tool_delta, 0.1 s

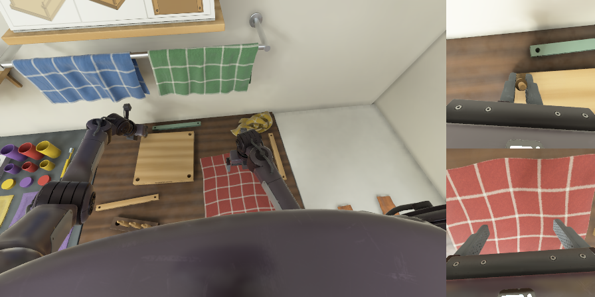R 83 713 319, 0 100 0, 99 0 14, 110. L -390 729 505, 3 90 43, 100 1 -7, 15. Base. Head -8 60. Camera 1557, 0 87 50, 100 0 0

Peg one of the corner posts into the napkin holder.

R501500500500500500500 L496501506500500500485 B500500500
